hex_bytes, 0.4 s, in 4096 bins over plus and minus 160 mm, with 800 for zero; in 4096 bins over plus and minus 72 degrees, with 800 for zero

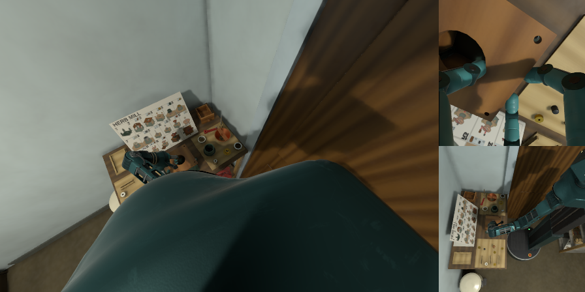R -282 785 266, 6 100 5, -82 8 -57, 44, tips 0 -42 153, 21 12 148, -21 12 148. Base. Camera 1702, 0 89 45, 100 0 0

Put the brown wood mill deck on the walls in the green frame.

7FC8188658077FF801CCC800800800800800800800800800800800800
